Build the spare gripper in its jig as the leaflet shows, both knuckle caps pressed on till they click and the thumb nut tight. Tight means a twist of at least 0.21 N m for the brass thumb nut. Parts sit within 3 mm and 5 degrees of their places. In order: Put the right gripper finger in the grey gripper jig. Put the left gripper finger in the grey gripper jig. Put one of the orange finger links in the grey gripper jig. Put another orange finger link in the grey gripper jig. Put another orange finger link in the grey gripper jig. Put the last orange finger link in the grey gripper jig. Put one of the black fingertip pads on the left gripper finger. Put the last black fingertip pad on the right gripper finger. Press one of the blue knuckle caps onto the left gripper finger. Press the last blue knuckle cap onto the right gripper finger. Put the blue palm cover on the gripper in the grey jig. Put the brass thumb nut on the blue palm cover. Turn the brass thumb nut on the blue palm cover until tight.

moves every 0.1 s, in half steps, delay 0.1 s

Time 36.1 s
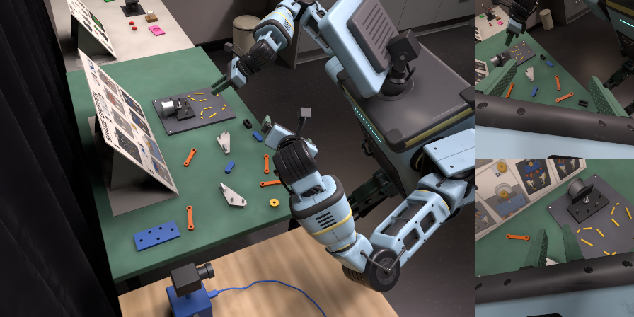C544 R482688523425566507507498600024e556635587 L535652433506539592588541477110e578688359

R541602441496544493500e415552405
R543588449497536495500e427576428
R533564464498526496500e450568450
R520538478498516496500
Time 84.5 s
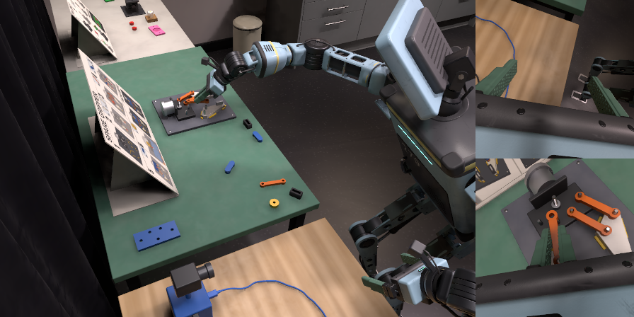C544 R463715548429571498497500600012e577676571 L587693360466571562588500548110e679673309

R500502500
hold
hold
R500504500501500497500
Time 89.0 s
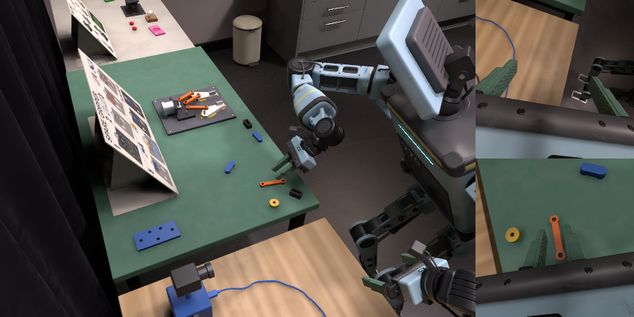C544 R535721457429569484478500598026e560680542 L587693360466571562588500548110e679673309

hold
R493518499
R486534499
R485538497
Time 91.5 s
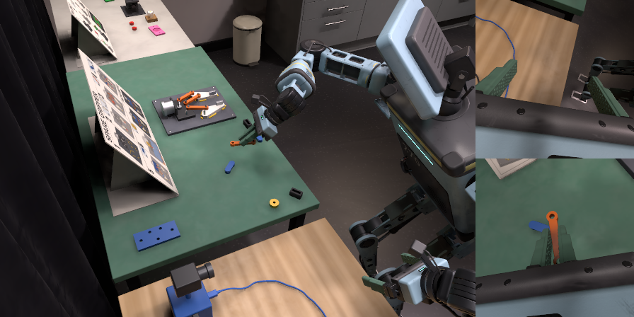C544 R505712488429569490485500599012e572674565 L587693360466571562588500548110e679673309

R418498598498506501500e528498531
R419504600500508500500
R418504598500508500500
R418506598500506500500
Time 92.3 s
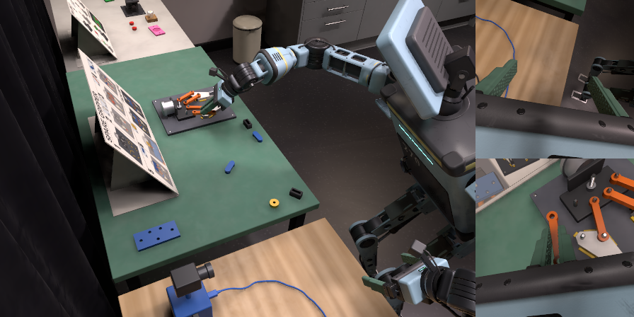C544 R469714531428569497495499600012e577675571 L587693360466571562588500548110e679673309

R464516542501504502500
R483514518
hold
R499498498
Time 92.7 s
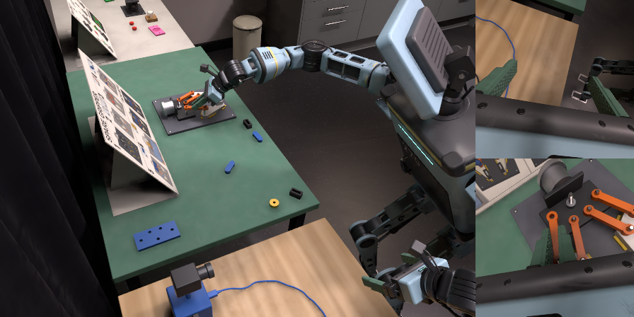C544 R462716540428569499497499600012e575676568 L587693360466571562588500548110e679673309

hold
R499500498
R499504498499500498500
R497510499
R497512499
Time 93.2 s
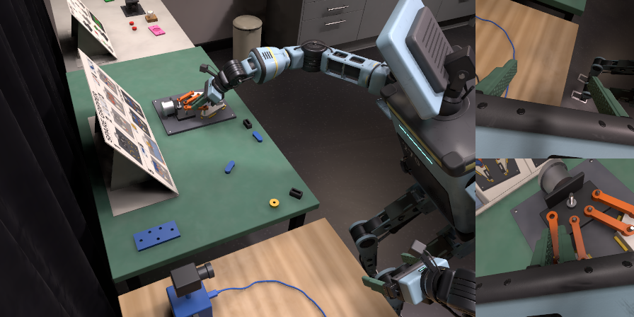C544 R462717540428569499497499600012e574676568 L587693360466571562588500548110e679673309

R500512500
R501512502500502500500
R501512502
R500514500
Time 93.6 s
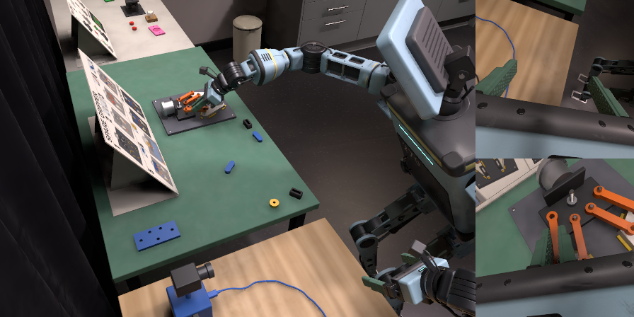C544 R461719540428569499498499600012e574677567 L587693360466571562588500548110e679673309

R499512498
R500510500
R500510500
R500510500
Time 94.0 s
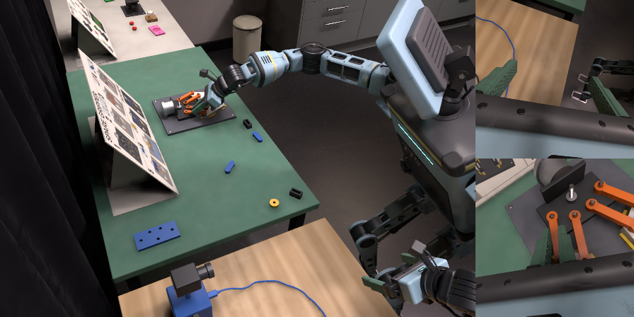C544 R462722540428569499498499600012e574678567 L587693360466571562588500548110e679673309

hold
hold
hold
R500502500500500500514
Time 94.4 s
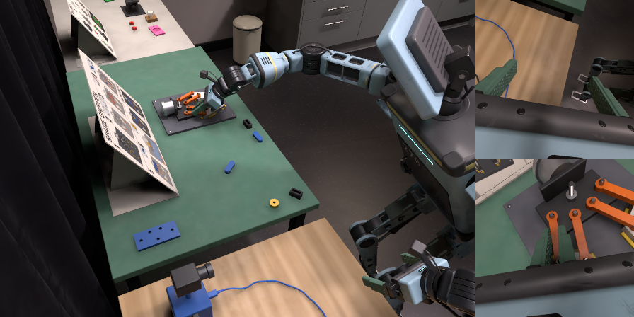C544 R462723540428569499498499600012e574678567 L587693360466571562588500548110e679673309

R500502500500500500509
hold
hold
hold
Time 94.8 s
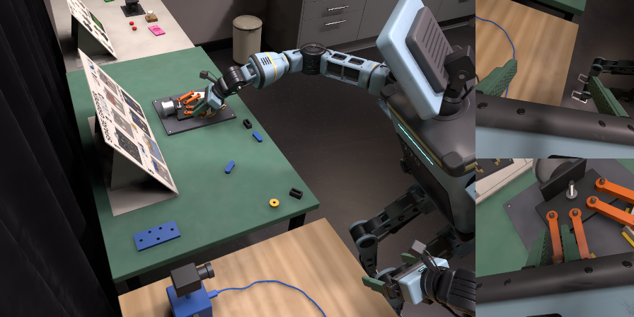C544 R462723539428569499498499600021e574678567 L587693360466571562588500548110e679673309

R500486500
R500466500
R500466500
R500484500
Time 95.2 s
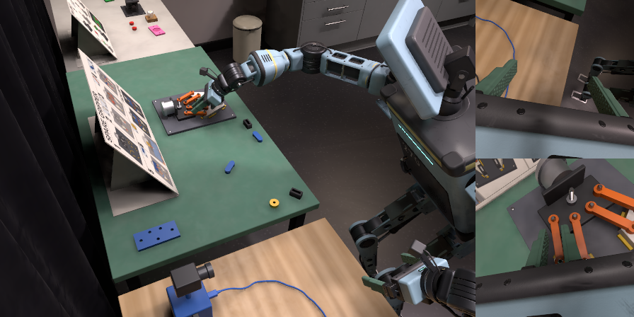C544 R462718539428569499498499600021e574677567 L587693360466571562588500548110e679673309

hold
hold
hold
R514478484500494500530
R531458465499488498500
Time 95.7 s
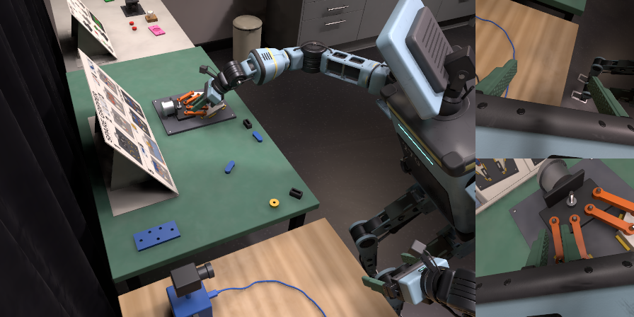C544 R462717540428569499498499600021e574676568 L587693360466571562588500548110e679673309

R553456442499482498500
R573468420500476500500e528484531
R583480408500472500500e526488527
R584488407499472498500e523496522
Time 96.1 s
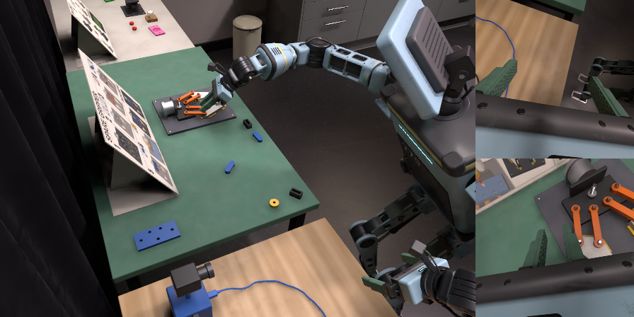C544 R473709528429569490485499599033e579673573 L587693360466571562588500548110e679673309

R586494407499470498500e518496517
R588498406501470497500
R586498407501470497500
R587498404499470498500
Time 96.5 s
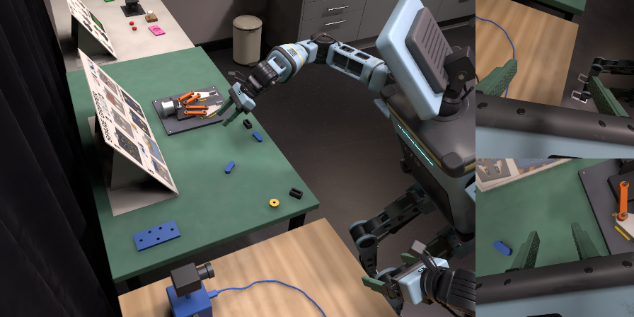C544 R492707508433570475464499593051e583672577 L587693360466571562588500548110e679674309

R588500406499472498500
R588502406499472498500e492496493
R588502406500470500500e486494487
R588504406500470500500e478498480 Le500502500
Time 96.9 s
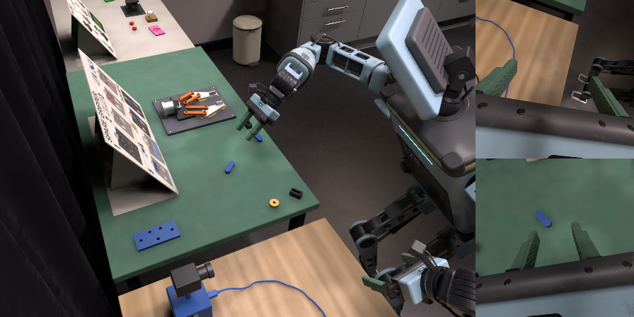C544 R511707487440570461445499584051e582672576 L587693360466571562588500548110e679673309

R589506407501470497500e472500472
R587506408501470497500e468502470
R589508407500472500500e463504461
R590518409500472500500e459508449
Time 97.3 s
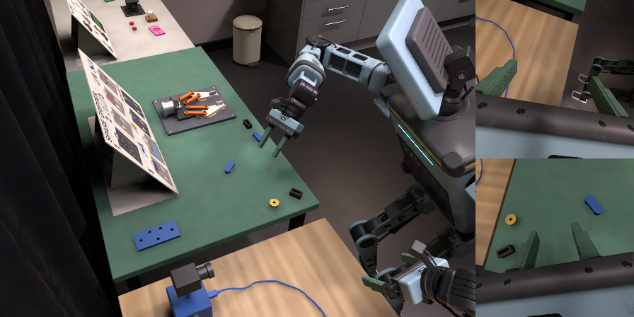C544 R531708467451571449428499569051e577672571 L587693360466571562588500548110e679673309

R584530415500472500500e461514448
R575546424501474497500
R553552447499482498500
R527548474500490500500
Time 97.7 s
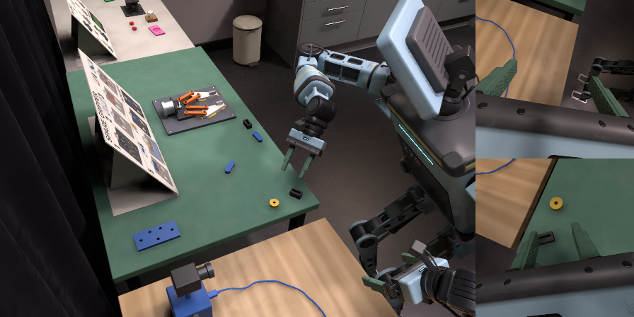C544 R549714449462571441415499553051e568676559 L587693360466571562588500548110e679673309

R510528493
R502508499
R500502500
hold
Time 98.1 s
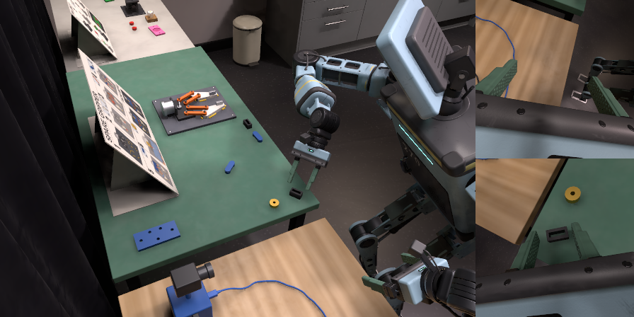C544 R553721445465571439413499549051e567680556 L587693360466571562588500548110e679673309

hold
hold
R498500501
hold
R498500501
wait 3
R497516495
R494532489498500501500
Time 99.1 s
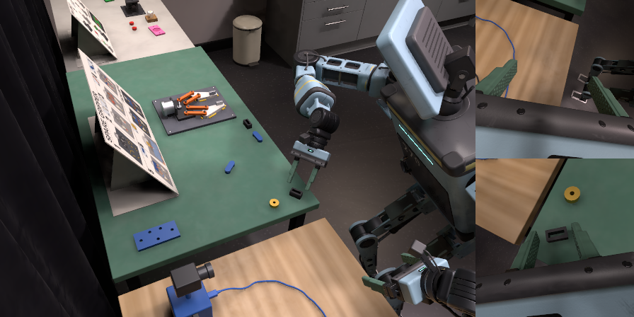C544 R553721445465571439413499549051e567680557 L587693360466571562588500548110e679673309

R493534488e496518493
R495528491e496510493
R497516495
hold
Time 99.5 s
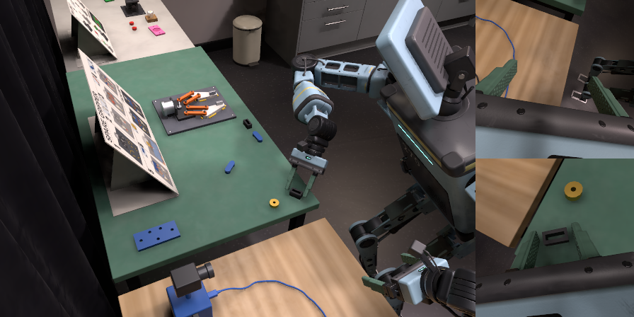C544 R551727443465571439413499549051e566684555 L587693360466571562588500548110e679673309

hold
hold
R500500500500500500460
R500500500500500500460
R500500500500500500460
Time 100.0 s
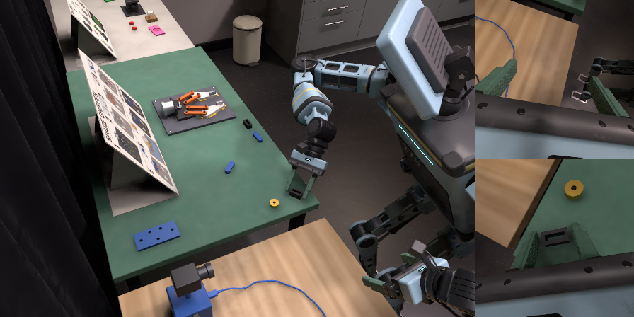C544 R551728443465571439413499549044e566684554 L587693360466571562588500548110e679673309

R500500500500500500490
R500490500500500500490
R500476500500500500490
R495458512500506500500
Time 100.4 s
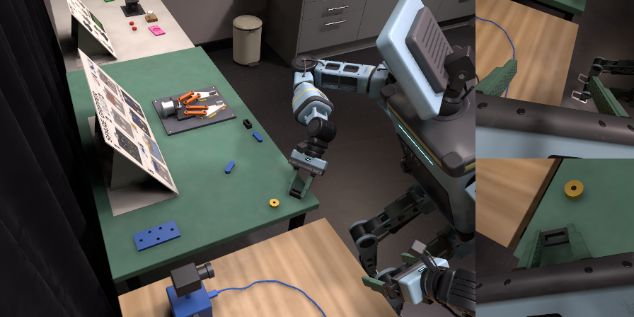C544 R551728443465571439413499549037e566684554 L587693360466571562588500548110e679673309

R483440532500518500500
R470438559500532500500e517462536
R458452588500546500500e529468550
R448468607500554500500e538482554
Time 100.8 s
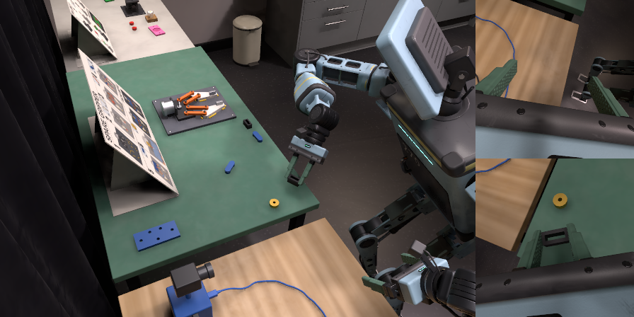C544 R548716450457570444420499560037e568678559 L587693360466571562588500548110e679673309

R445482613500558500500e539490552
R446490615502560499500e536494546
R444494616502560499500e533496537
R442496617502560499500e530496531
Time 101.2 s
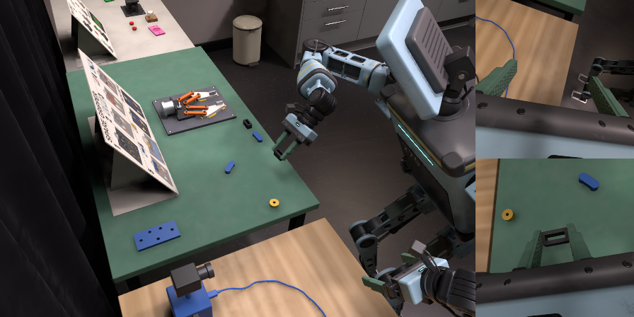C544 R536711474438571466452500588037e576675570 L587693360466571562588500548110e679673309

R441498615500560500500e525500525
R440500613500560500500e518498517
R438500613502560499500e510498510
R436500609503560501500e501498502
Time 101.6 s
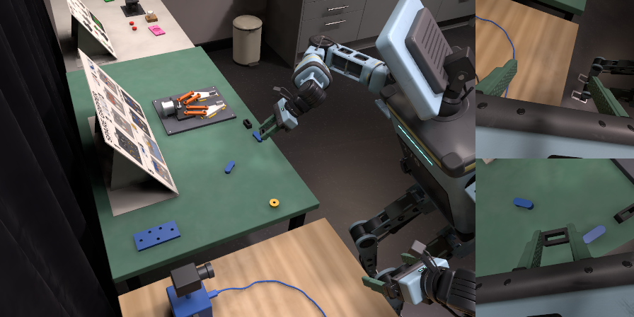C544 R523711499430571496495501600037e582674576 L587693360466571562588500548110e679674309

R436504609502560499500e495500496 Le500496500
R436504605500560500500e491500491
R435506603501560502500
R434506601503558501500
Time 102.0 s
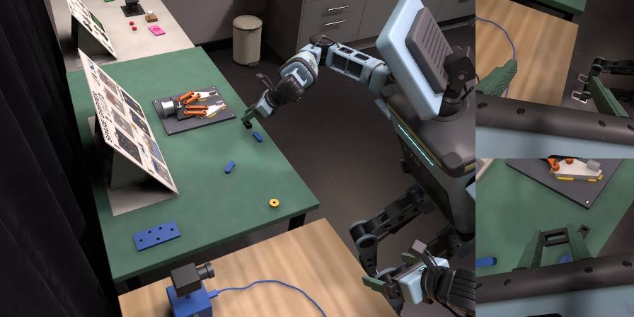C544 R509711523436571527539500592037e582674576 L587693360466571562588500548110e679673309

R433506599500558500500
R434510594500558500500
R435512591500556500500
R444512577501548502500e461498453
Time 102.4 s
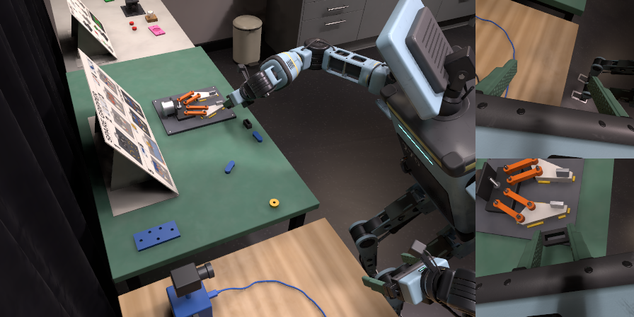C544 R494713545454571553575500566037e576675570 L587693360466571562588500548110e679673309

R459516556503534501500
R476514531503520501500
R490510512
hold
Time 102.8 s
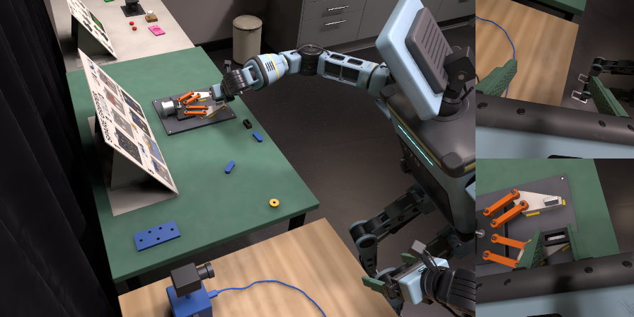C544 R485715557470571564591500542037e569676561 L587693360466571562588500548110e679673309

R500500500500500500500
hold
hold
R499502498
R499506498
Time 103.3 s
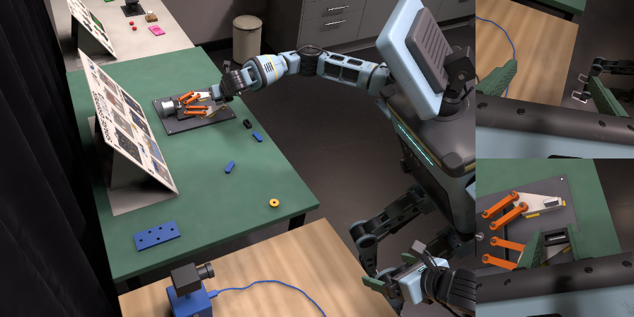C544 R485716558470571564591500542037e569676561 L587693360466571562588500548110e679673309

R499510498
R497512499
R498512501
R500510500
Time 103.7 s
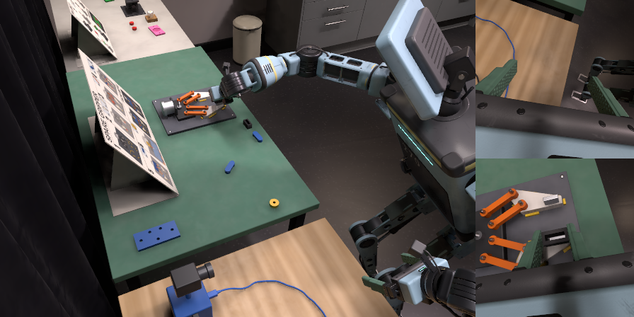C544 R485718557471571564591500542037e569677560 L587693360466571562588500548110e679673309

R500516500
R500520500
R497522499497500499500
R499514498
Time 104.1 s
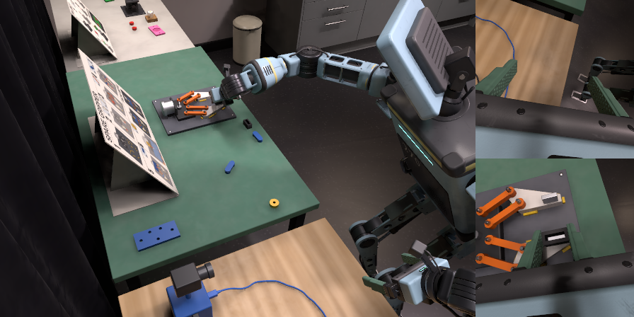C544 R485720558471571564591500542037e569678560 L588693360466571562588500548110e679673309

R499510498
hold
R499502498
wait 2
R500500500500500500500
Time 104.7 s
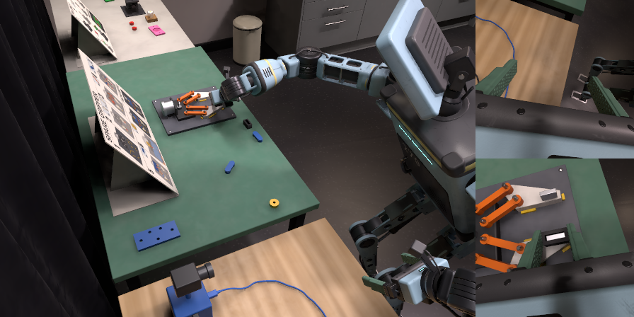C544 R485722558471571564591500541037e569678560 L587693360466571562588500548110e679673309

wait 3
R500500500500500500515
R500500500500500500514
hold
hold
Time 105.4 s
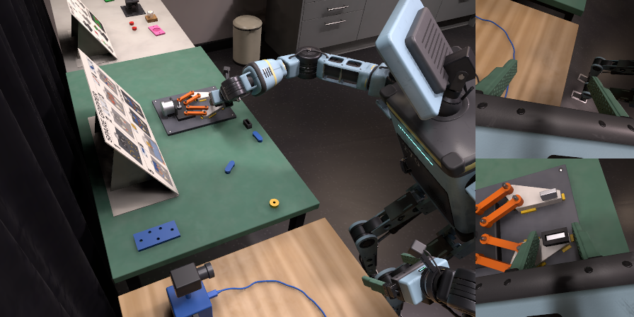C544 R485722558471571564591500542051e569678560 L587693360466571562588500548110e679673309

R500494500
R499470498
R500452496500496500500
R510466490500478500500
